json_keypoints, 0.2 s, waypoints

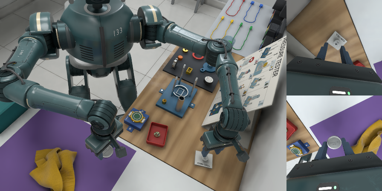R 519 -50 90, 0 0 -100, 59 -80 0, 46. L 589 303 63, 0 0 -100, 0 -100 0, 40. Base. Camera 857 -72 804, -59 21 -78, 24 97 8
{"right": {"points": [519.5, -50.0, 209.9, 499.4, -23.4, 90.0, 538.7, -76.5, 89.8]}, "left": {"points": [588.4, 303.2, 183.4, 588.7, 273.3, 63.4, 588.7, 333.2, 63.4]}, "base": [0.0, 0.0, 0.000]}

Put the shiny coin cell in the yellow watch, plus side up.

{"right": {"points": [519.4, -50.1, 209.9, 501.9, -27.2, 90.0, 535.8, -73.0, 89.8]}, "left": {"points": [588.5, 300.2, 178.8, 588.9, 273.9, 58.8, 588.9, 326.8, 58.9]}}
